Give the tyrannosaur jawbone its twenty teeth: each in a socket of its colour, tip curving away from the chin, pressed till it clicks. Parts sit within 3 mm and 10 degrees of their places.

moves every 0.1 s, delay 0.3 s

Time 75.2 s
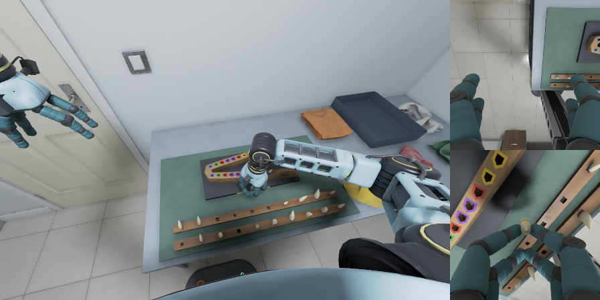C552 R523644320494600495566500425006t518490631i519512631m481505630r481494630e596583292 L405570317499600500598501520112t519566631i519434631m481434631r481566631e379538249 E488552

R504508510
hold
hold
hold
hold
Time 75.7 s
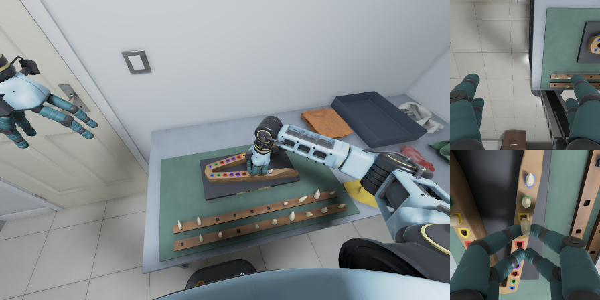C552 R529646339493600497522499403006t518490631i519512631m481505630r481494630e594584294 L405570317499600500598501520112t519566631i519434631m481434631r481566631e379538248 E488552

R500501500499502500500
R500503500498503500500
R500506500
R500508500
R500507499
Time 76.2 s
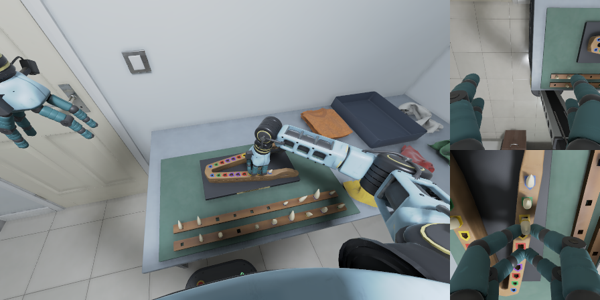C552 R529647339493600498520499402006t518490631i519512631m481505630r481494630e594584294 L405570317499600500598501520112t519566631i519434631m481434631r481566631e379538249 E488552

hold
hold
hold
R501503499t500513494i500480490m500483490r500517490
R501507499t500519490i500471483m500473482r500526483
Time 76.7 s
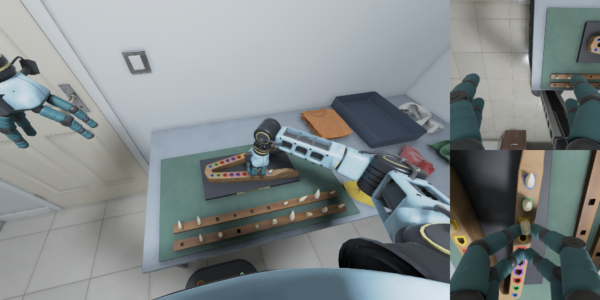C552 R529650340493600497519498402006t518490631i519512631m481505630r481494630e593585294 L405570317499600500598501520112t519566631i519434631m481434631r481566631e379538249 E488552

R500511499t500522488i500468480m500471479r500529480
R500512499i500468480m500471479r500529480
R501514499
R501516499
R501516499
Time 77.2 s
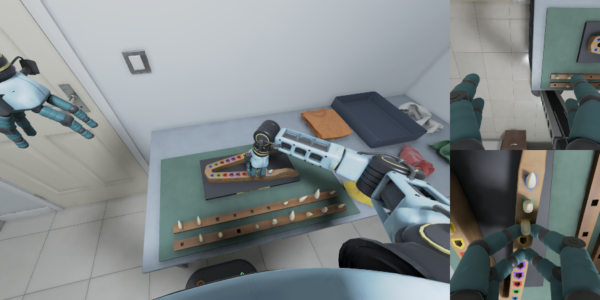C552 R529652340493600497519498402005t518491630i519512631m481504630r481495630e592586294 L405570317499600500598501520112t519566631i519434631m481434631r481566631e379538249 E488552

R501514499
R501506498
R502498498
R502497498
R501497498
